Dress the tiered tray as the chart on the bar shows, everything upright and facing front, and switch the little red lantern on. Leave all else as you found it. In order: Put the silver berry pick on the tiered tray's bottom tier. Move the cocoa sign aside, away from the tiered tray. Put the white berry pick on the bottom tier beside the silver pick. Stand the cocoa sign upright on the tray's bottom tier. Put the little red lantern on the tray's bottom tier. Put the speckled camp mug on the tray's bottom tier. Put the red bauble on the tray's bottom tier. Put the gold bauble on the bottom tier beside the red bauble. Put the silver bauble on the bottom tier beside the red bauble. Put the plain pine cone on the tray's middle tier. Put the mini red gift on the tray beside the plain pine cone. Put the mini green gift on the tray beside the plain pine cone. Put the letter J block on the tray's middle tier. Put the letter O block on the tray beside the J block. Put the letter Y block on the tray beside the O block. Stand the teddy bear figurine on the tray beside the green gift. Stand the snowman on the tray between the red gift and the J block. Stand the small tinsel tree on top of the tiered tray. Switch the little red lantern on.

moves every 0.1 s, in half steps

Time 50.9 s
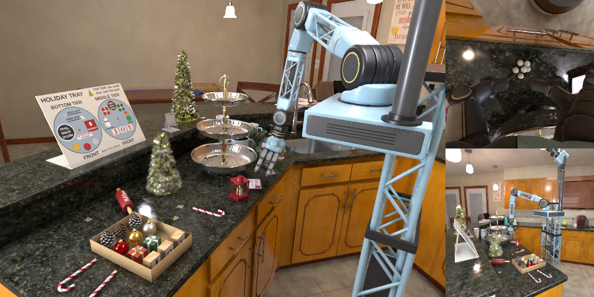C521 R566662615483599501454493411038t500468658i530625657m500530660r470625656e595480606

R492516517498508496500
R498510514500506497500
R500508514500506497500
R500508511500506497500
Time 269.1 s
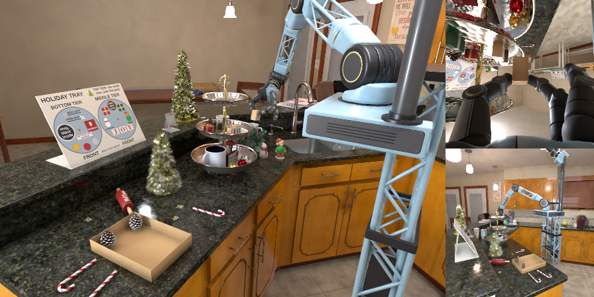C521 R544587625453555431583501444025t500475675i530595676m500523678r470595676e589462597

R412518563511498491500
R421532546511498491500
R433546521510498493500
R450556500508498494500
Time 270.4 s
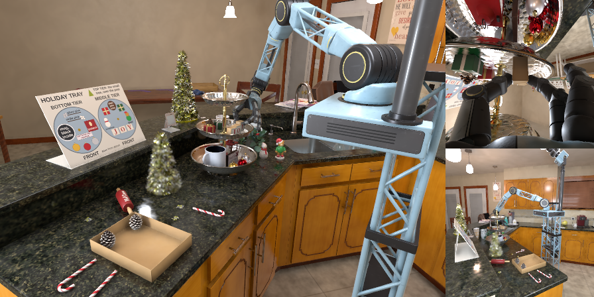C521 R527603629460564435585499447025t500475675i530595676m500523678r470595676e574474598

R500504500
R500504500
R500506500
R500506500
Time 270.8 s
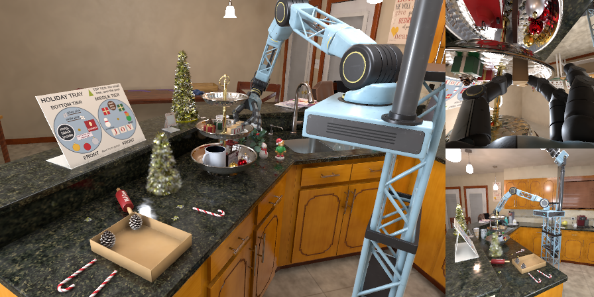C521 R527604629460564435585499447025t500475675i530595676m500523678r470595676e574475598

R500506500
R499504499
R499504499
R500504500
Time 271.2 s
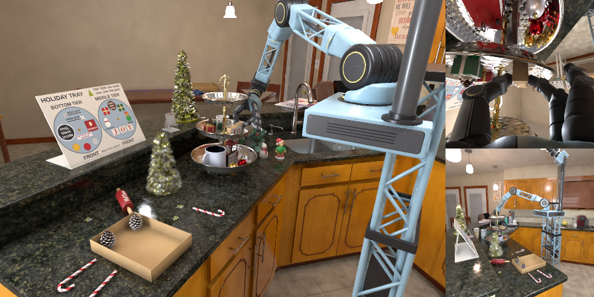C521 R527605629460564435585499447025t500475675i530595676m500523677r470595676e574476598

R500506500
R500498500
hold
hold
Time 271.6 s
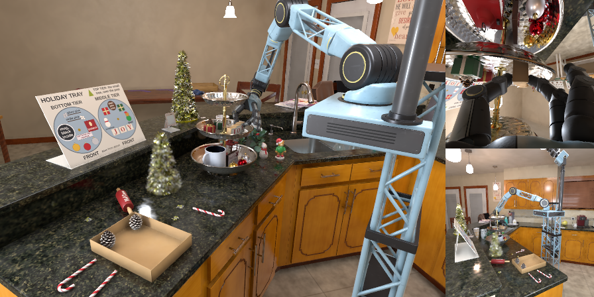C521 R526605629460564435585499447025t500475675i530595676m500523678r470595676e574476598

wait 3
Rt500504499m500493498
Rt500501500m500499500
Rt500499500m500501500
hold
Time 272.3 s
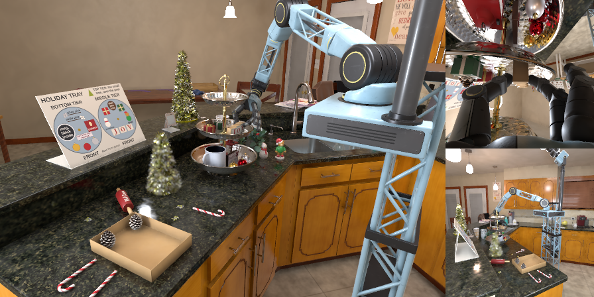C521 R526605629460564435585499447027t500474676i530595676m500525678r470595676e574476598

Rt500499500m500500499
Rt500499500m500501500
Rt500495500m500504500
Rt500491500i500514492m500508500r500515492
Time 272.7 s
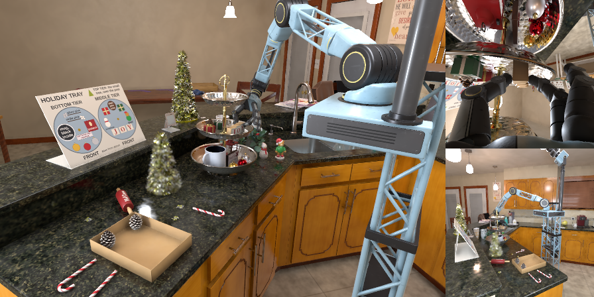C521 R526605629460564435585499447031t500472676i530595676m500526678r470595676e574476598

Ri500519489m500507500r500520489
Rt500495500i500520488r500519488
Ri500517488r500515489
Ri500511491r500511491
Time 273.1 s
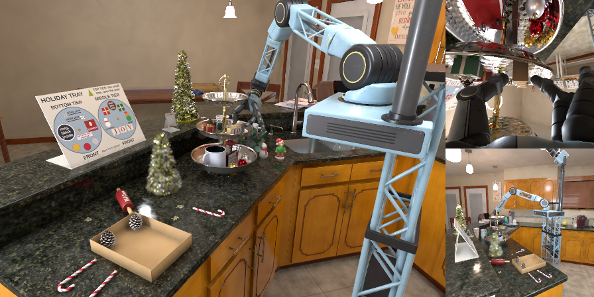C521 R526605629460564435585499447045t500465676i530619662m500533678r470618662e574476598

Ri500507494r500508493
Ri500504497
Rr500502498
hold
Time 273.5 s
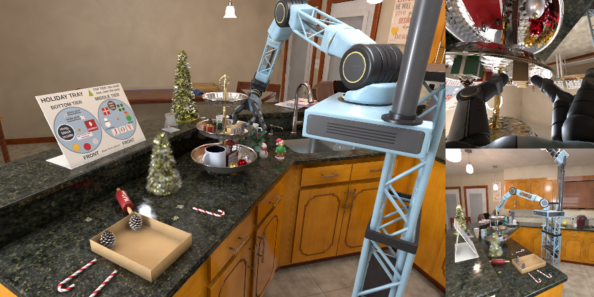C521 R526605629460564435585499447045t500465676i530625657m500533678r470624657e574476598

hold
R504484501499500501500r500501500
R509466505497500503500
R520454514496502504500
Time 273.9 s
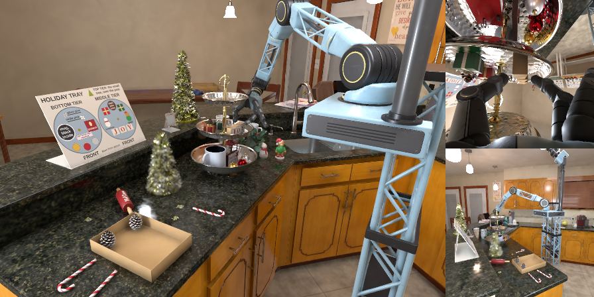C521 R528600629459563434585500447045t500465676i530624657m500533678r470625656e575474598

R533452520494504506500
R554460530494510506500
R577476535494514506500t500498500m500502500
R601496539493522504500t500497500
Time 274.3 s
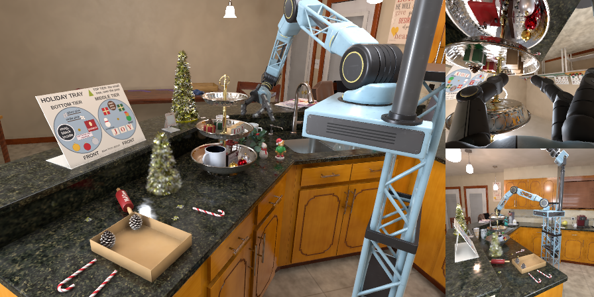C521 R540594636451559436580501440046t500464676i530624657m500534678r470625657e583471599

R616514541493528504500t500498500
R623532539490534504500t500498500m500502500
R624544535490540504500e600530529
R618552532490546504500e608532526
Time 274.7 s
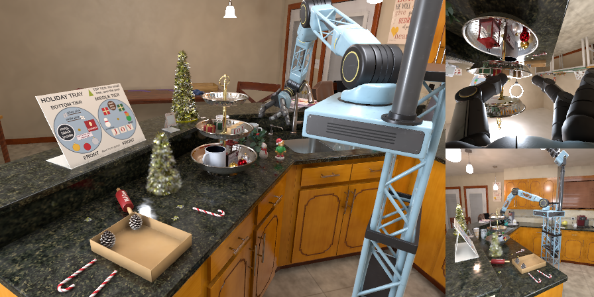C521 R564600644434554447562498421050t500462676i530624657m500536678r470625657e601475605

R612556530490552507500e608534520
R602560526492556509500e606536516
R594560523493558510500
R584558522495558511500
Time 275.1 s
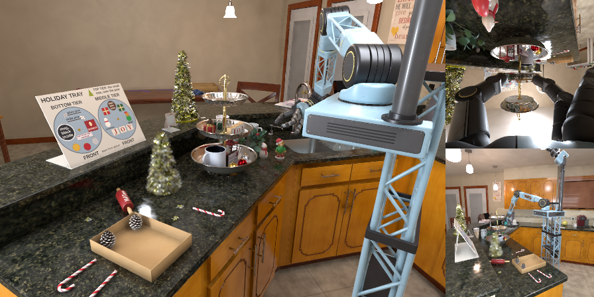C521 R582611650417547470532496405051t500462676i530624657m500536678r470625657e623483609

R577560524495558511500
R569564527496558513500
R560570527498556514500
R549576527500554514500
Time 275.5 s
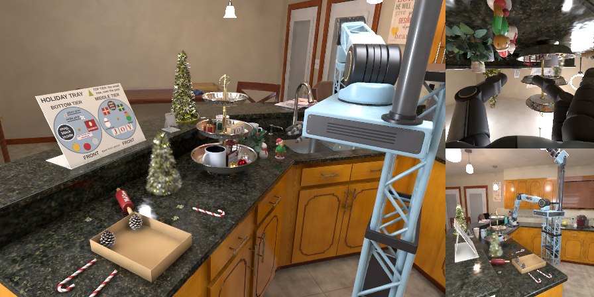C521 R599626657407537508488493401051t500462676i530624657m500536678r470625657e643493609

R533576523499550513500
R515566519499542510500
R500548514502530507500
R496528507503516503500
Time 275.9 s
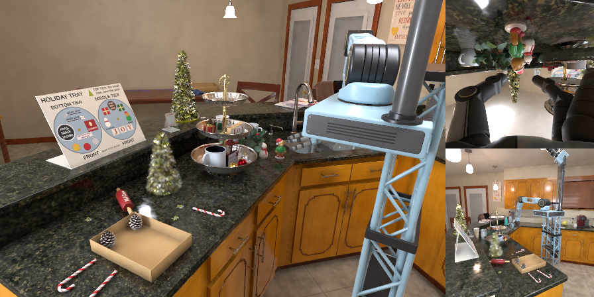C521 R602638661410530532464491407051t500462676i530624657m500536678r470625657e653506608

hold
hold
hold
hold
hold
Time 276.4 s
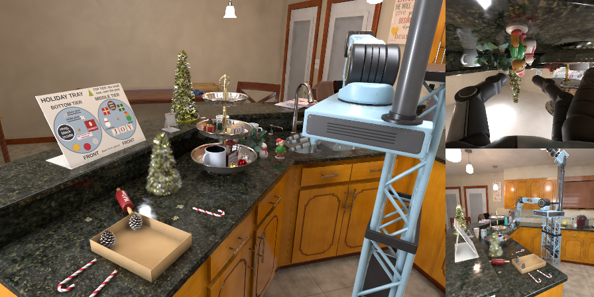C521 R602639662411530533463492407051t500462676i530624657m500536678r470625657e654507608

hold
R486510509499510504500
R469522518497518506500
R455528518499518504500e500528503
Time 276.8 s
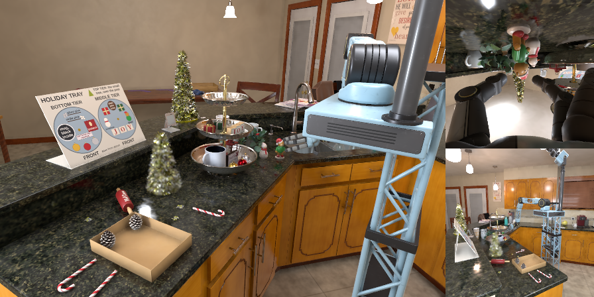C521 R598642664413529539456490411051t500462676i530624657m500536678r470625657e654509608

R451524517501510501500
R458524512504504498500
R466522509
R482514505
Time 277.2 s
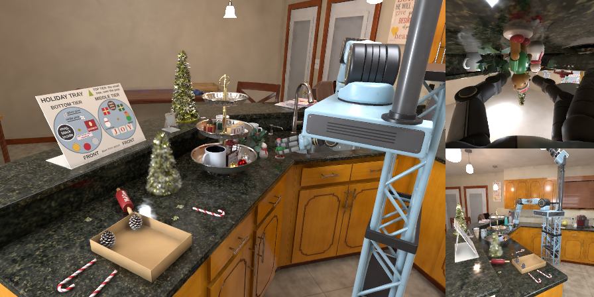C521 R590647667414528542454491412051t500462676i530624657m500536678r470625657e651514610

hold
hold
Rt500502500m500499500
Rt500505500m500495500
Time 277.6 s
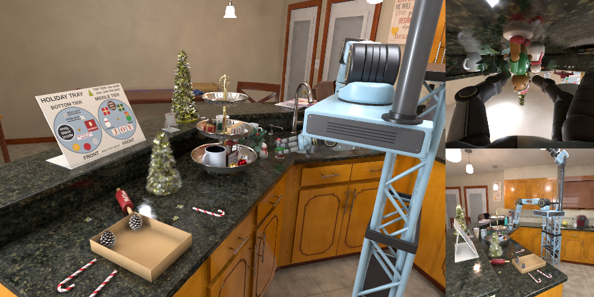C521 R590647667414528542454492412050t500462676i530624657m500536678r470625657e651515610

Rt500509500m500492500
Rt500511500m500489500
Rt500512500m500489500
Rt500507500
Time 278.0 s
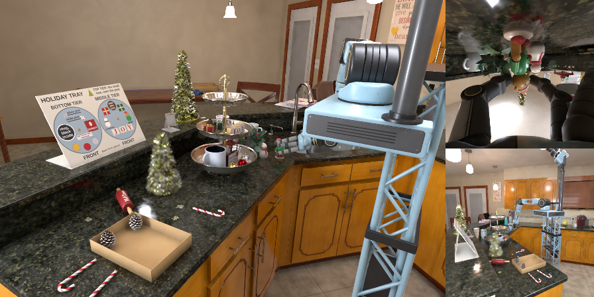C521 R590646667414528542454492412032t500472676i530624657m500528679r470625657e651515610

Rt500502499i500499501m500496498r500499501
Rt500503498i500496504m500491496r500495504
Rt500504498i500493506m500490496r500492506
Rt500510497i500491507m500485496r500492507
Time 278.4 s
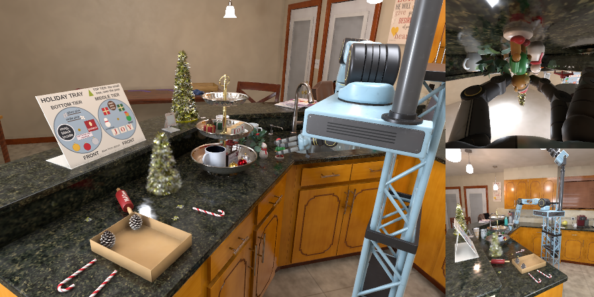C521 R590646667414528542454492412032t500472676i530620662m500527678r470618662e651515610

R499498499t500511497i500492506m500485496r500492506
R499486499501498499500t500511497i500492506m500483495r500492506
R498470496501494499500t500511497i500492505r500492505
R497458494500492500500i500492505r500492505
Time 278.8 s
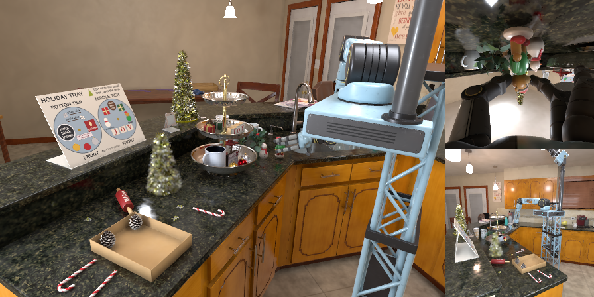C521 R589643666413529540456492411030t500473676i530609669m500527678r470609669e650512610

R494460492500492500500i500493505r500492505
R496474496500494500500t500510497i500492505r500492505
R499490499i500495503r500493504
Ri500501499r500496502
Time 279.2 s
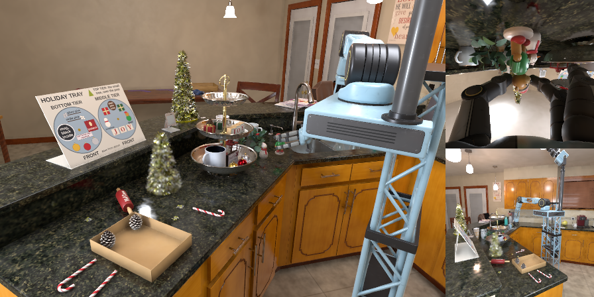C521 R589638665412529538459492409030t500473676i530601674m500527678r470601674e649507610

Ri500500499
R500496497i500499500r500498501
R496476493501492499500i500496502r500498501
R493450487504484498500i500495502
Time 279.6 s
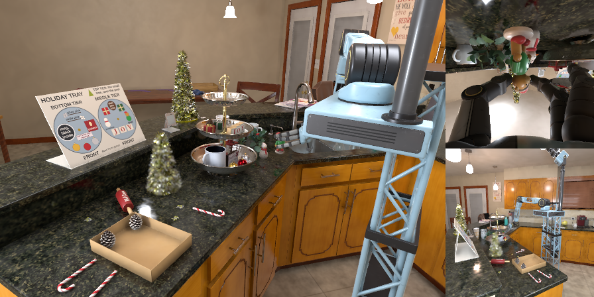C521 R588635665411529535462493408030t500473676i530600674m500527678r470598675e648505609

R483420483506474500500e484436493
R473402479506468500500e474426492
R458388480503462500500i500497501r500499500e457414490
R446382479503458500500e447414489
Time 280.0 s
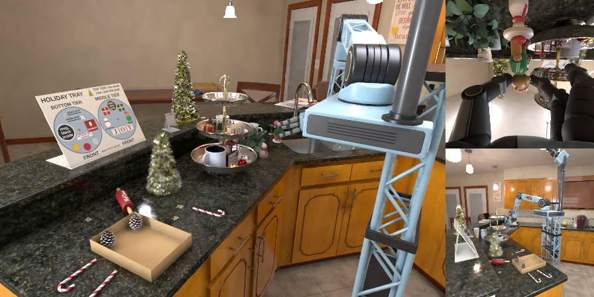C521 R582615660405528515483496401030t500473676i530595676m500527678r470597676e643490608

R433382480501458501500e443420487
R426386482500462503500r500498501e442430486
R416394484500466506500e442446489
R408404484500468511500e447462491
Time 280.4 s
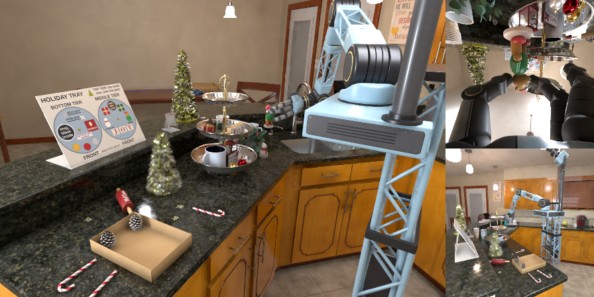C521 R569595656404527494506496400030t500473676i530595676m500527678r470595676e631475605

R402420484500472517500e459486500
R405438484499478524500
R409460482498482528500
R413478481497486533500
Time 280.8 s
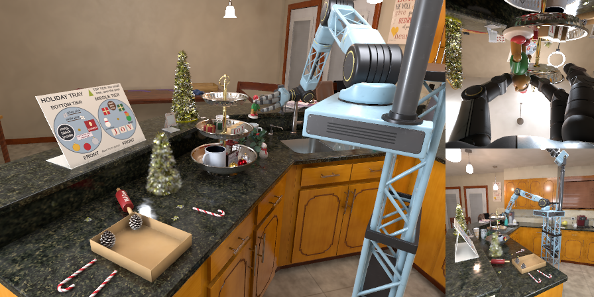C521 R547581652404510476524499403030t500473676i530595676m500527678r470595677e624475606

R419500478495490531500
R429516479496492527500
R443526479496494518500
R453530480497494511500
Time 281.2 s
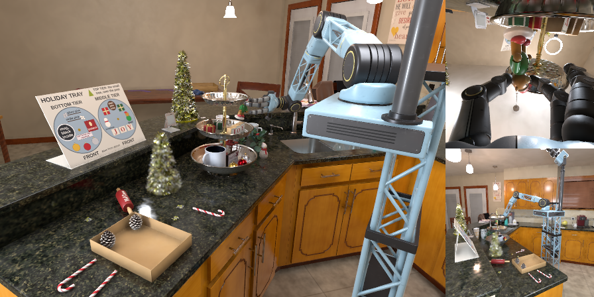C521 R533584647405494470530500405030t500473676i530595676m500527678r470594677e619488610

R463534481500490503500
R467532482507486496500
R467524482512480484500
R466514481516476477500
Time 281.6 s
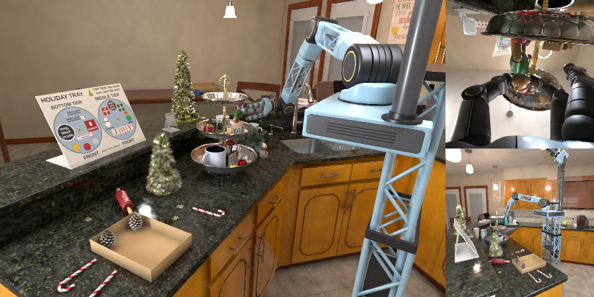C521 R526590644409501459541503409030t500473676i530595676m500527678r470594677e612494612

R461502483516476468500
R460500484515480464500
R463506487508488466500
R469514489501496473500e457476487
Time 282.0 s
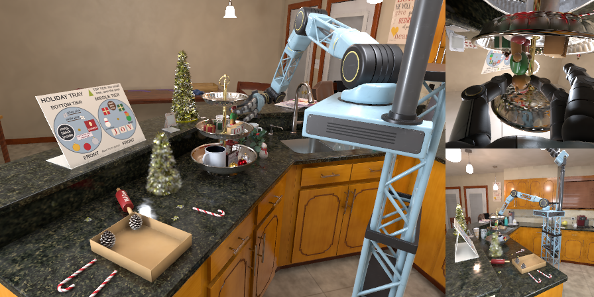C521 R519591641417522449552500415030t500473676i530595676m500527678r470594677e598485608

R480512495497500486500
hold
hold
R501498499501500499500
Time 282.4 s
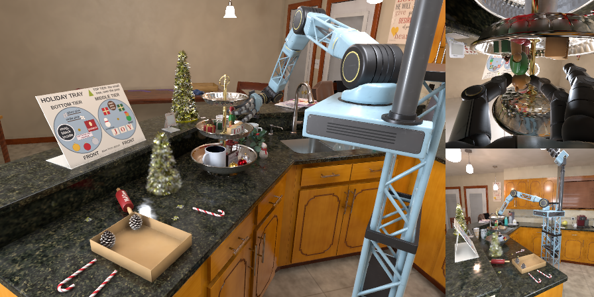C521 R517593640418527449552496415030t500473676i530595676m500527678r470594677e596484607

hold
hold
R500502500m500482494
R500504500
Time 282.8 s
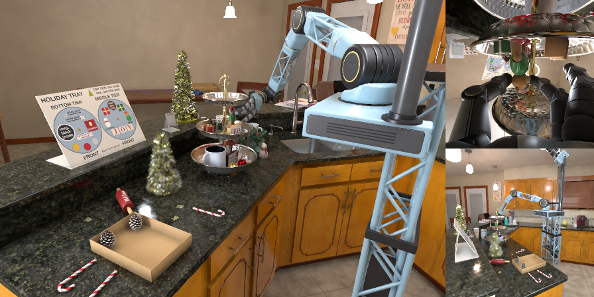C521 R517593640419528449552496415030t500473676i530595676m500527678r470594677e595483607

R500504500
R500504500
R500504500
R500504500
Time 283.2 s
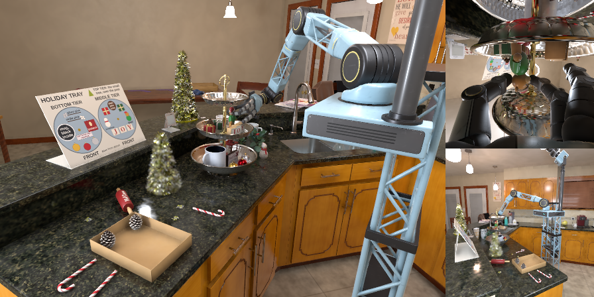C521 R517594640419527449552496415030t500473676i530595676m500527678r470594677e595484607

R500498500
hold
hold
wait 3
Rt500505499m500491497
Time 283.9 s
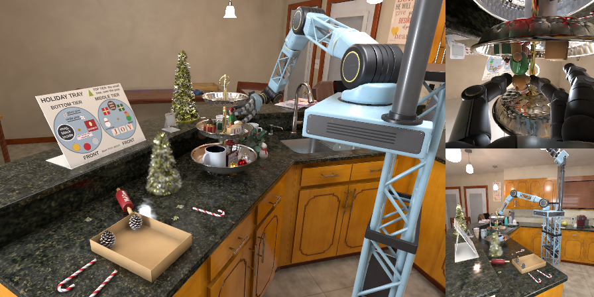C521 R517594640419528449552496415030t500473676i530595676m500527678r470594677e595484607

Rt500501500m500499500
Rt500499500m500501500
hold
Rt500499500m500501500
Rt500499500
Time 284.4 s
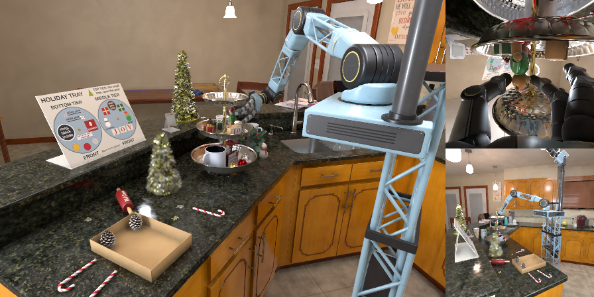C521 R517594640419528449552496415034t500471676i530595676m500529679r470594677e595484607

Rt500494500i500502499m500505500r500502499
Rt500489499i500514492m500507499r500516491
Ri500520489r500519489
Rt500495500i500518490r500519488
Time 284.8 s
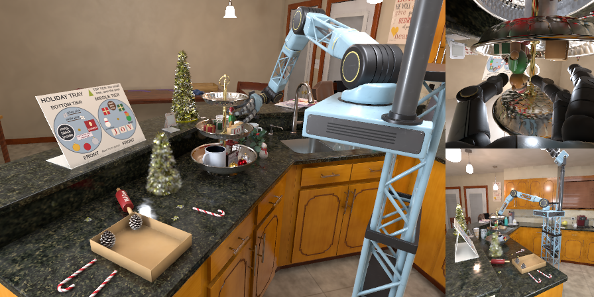C521 R517594640419528449552496415048t500463676i530606670m500535678r470607670e595484607

Ri500513491r500515489
Ri500511491r500512491
Ri500509493
Rr500504497
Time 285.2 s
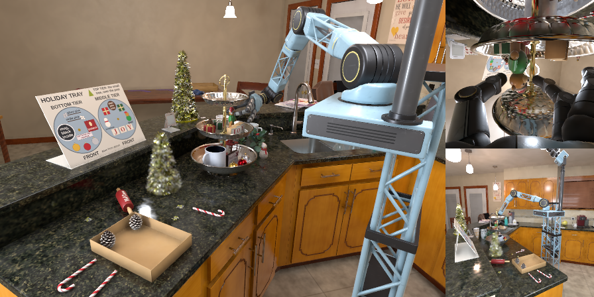C521 R517594640419528449552496415051t500462676i530622659m500536678r470624658e595484607

Rr500501499
hold
hold
R514500508500498500500r500502498
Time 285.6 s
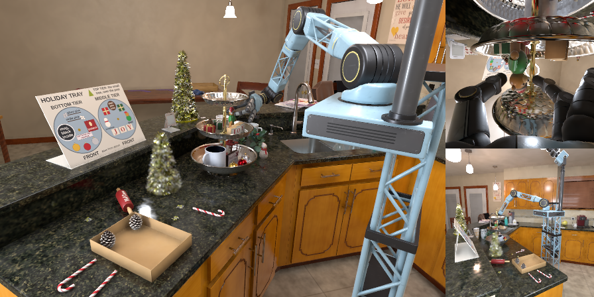C521 R517594640419528449552496415051t500462676i530624657m500536678r470623659e595484607

R532498519499498499500
R550494528i500500499
R564494531499504499500m500499500r500502498
R586498529499516499500t500501500i500501499r500503497
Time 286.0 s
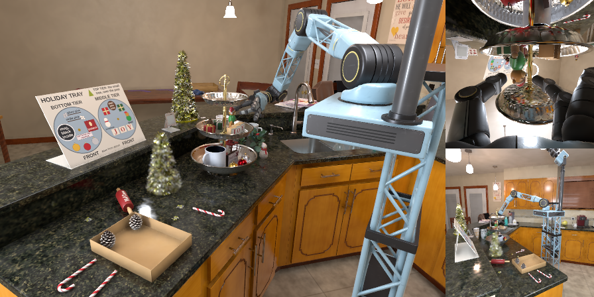C521 R526593645419528449552495415051t500462676i530622660m500536678r470623659e599485608

R605504526500528500500i500503497
R616514520501542501500i500503497
R616526511504552501500i500505496
R602536503504556501500i500503497
